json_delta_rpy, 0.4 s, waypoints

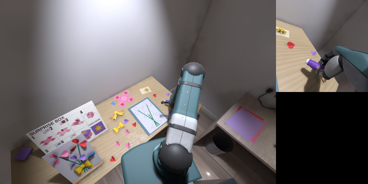R 504 -301 86, 18 -6 -98, 75 -64 18, 19, tips 16 30 124, 21 64 125, 4 64 125. Base. Camera 13 152 962, 61 -17 -78, -28 -96 0

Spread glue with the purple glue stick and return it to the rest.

{"arm": {"position": {"x": -3.0, "y": -75.9, "z": -13.1}, "rotation": {"roll": 17.2, "pitch": -3.8, "yaw": -25.1}, "grip": 0.04, "thumb": {"thumb_x": 2.0, "thumb_y": 18.4, "thumb_z": -6.1}, "index": {"index_x": -0.7, "index_y": -12.1, "index_z": -3.8}, "middle": {"middle_x": -0.2, "middle_y": -5.9, "middle_z": -2.8}}}
